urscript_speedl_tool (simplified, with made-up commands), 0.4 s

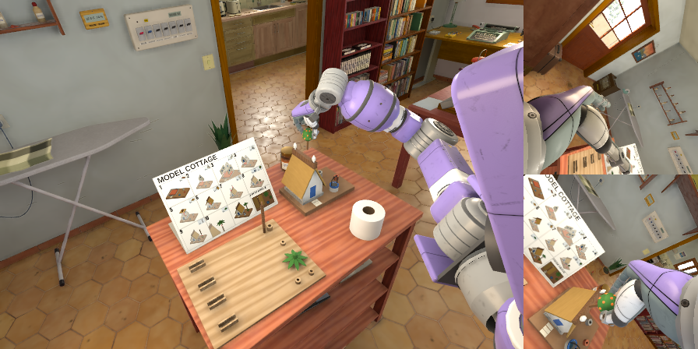R 114 471 817, 21 95 22, -70 -1 71, 20, tips 15 21 124, 15 68 125, 7 45 65, -10 42 58. L -96 328 73, -23 5 97, 92 -31 23, 96, tips 15 12 123, 21 -106 124, 4 -106 125, -13 -107 122. Base. Camera 1597, -4 61 79, 100 7 0

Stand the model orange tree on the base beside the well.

right: speedl(in_tool([-0.199, -0.011, 0.133, 0.05, -0.01, 0.15]), a=5)
right: rq_move(244)
right: set_thumb([0.000, 0.013, -0.005])
right: set_index([0.002, -0.013, -0.003])
right: set_middle([0.000, 0.000, -0.004])
right: set_ring([0.000, 0.003, -0.003])
left: speedl(in_tool([0.000, 0.000, 0.000, 0.00, 0.00, 0.00]), a=5)
left: rq_move(0)
left: set_thumb([0.000, 0.000, 0.000])
left: set_index([0.000, 0.000, 0.000])
left: set_middle([0.000, 0.000, 0.000])
left: set_ring([0.000, 0.000, 0.000])
set_base([0.000, 0.000, 0.000])
